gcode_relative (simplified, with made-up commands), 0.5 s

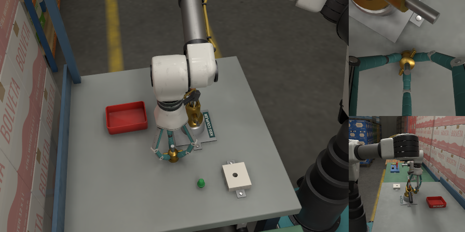R 518 -63 26, 0 0 -100, 0 100 0, 22, tips 0 -17 198, 15 9 198, -16 9 198. Camera 596 476 814, -10 -64 -76, -98 20 -3

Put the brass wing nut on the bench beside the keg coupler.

G91 G1 X-0.1 Y0.0 Z0.0 A0.0 B0.0 C0.0 S37.0
M100 (thumb) 0.0 -7.8 1.3
M100 (index) 7.2 4.6 1.3
M100 (middle) -6.3 4.5 1.3
